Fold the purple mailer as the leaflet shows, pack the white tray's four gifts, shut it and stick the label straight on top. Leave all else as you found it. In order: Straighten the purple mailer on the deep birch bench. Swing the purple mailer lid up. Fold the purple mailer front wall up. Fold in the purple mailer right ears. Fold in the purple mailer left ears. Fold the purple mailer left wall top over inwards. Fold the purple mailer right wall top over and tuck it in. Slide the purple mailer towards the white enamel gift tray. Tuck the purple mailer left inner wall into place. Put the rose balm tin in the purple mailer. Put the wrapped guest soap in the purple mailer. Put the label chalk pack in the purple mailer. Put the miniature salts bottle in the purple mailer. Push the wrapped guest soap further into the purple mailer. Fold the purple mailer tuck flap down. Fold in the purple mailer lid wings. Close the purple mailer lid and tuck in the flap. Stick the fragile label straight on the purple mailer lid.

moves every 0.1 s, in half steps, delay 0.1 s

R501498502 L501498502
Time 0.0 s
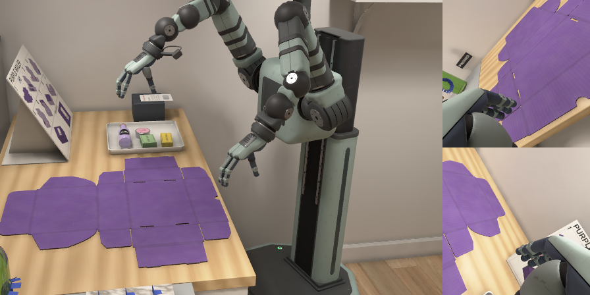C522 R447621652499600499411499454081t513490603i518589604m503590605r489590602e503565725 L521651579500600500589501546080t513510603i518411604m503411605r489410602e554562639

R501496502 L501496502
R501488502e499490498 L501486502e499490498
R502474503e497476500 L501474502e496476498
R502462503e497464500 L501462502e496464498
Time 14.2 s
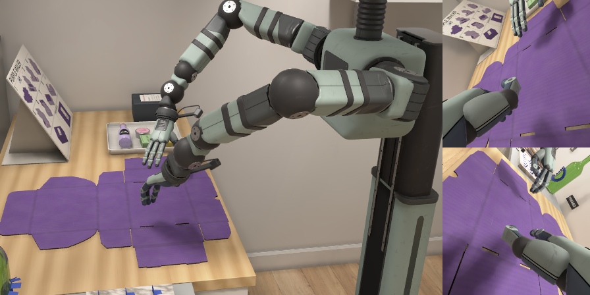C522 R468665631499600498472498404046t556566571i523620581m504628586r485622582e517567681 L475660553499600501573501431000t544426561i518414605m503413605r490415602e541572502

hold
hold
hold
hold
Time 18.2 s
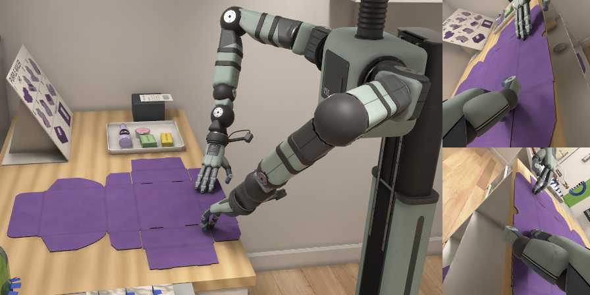C522 R506679620499600496471496404046t555566570i523621582m506629585r485624580e519574686 L513673544496600503573505432002t545426561i518412605m504408605r490415602e559577482

R554504489t501500500m506494506 L559512483i499501500
R555504488m501493508 L562512483i500497499
R554502489i500500499m494494507 L557510484i500494498e534506479
R551504489m489494506 L556510485
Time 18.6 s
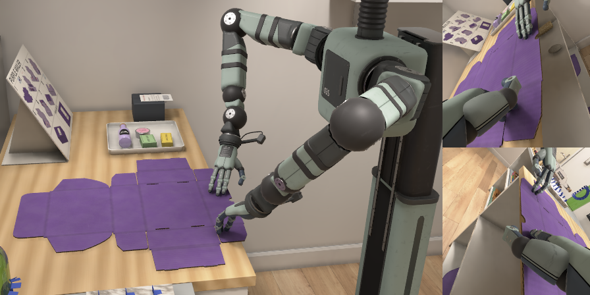C522 R517679618499600497471496404046t556566570i523620582m507629585r485621582e519576687 L523673542496600503573505432002t545426561i517413605m504408605r490415602e567578477

R551504489m489495504 L556512485497502495500t499500500i500497499
R552504490m491495504 L557510484i500503501
R554504489m500495505 L557510484
R552502488m510494507 L557510484i500504501
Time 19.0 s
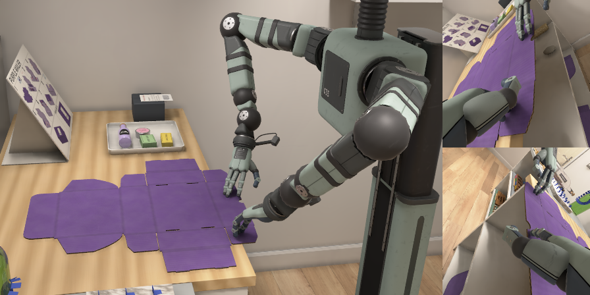C522 R527679615499600497471497404046t556566570i523621581m494629584r484621582e518580686 L533673539496600503573505432002t544425561i517412605m504408605r490415602e577579473

R552502488502500499500m511494508 L556510482
R548502488m511495506 L551508486
R530500494i500500501m511498502 L533506491m501509501
Rm510503496 L515504497498502497500m501508501
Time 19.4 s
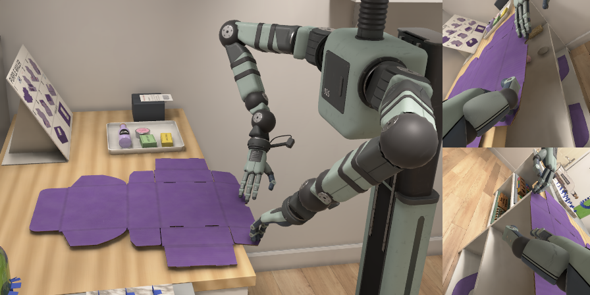C522 R536679613499600498471498404044t556566570i523621581m510624591r485621582e518585685 L542674536497600502573504431000t544425561i517414605m505416606r490415602e586581470

Rm501505494
Rm494505495
Rt499500500i499500500m492502498
hold
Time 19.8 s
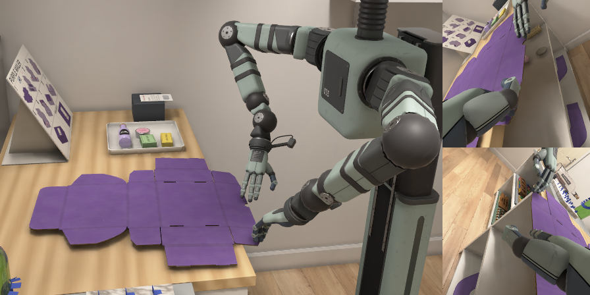C522 R536679613499600498471498404046t556566570i523621582m506629585r485621582e518585685 L542674536498600502572503431000t545426561i517414605m506418606r490415602e586580470

R503500500
hold
Lr500502500
Rt501500500 Lr500503501
hold
R503500500 Lr499504501
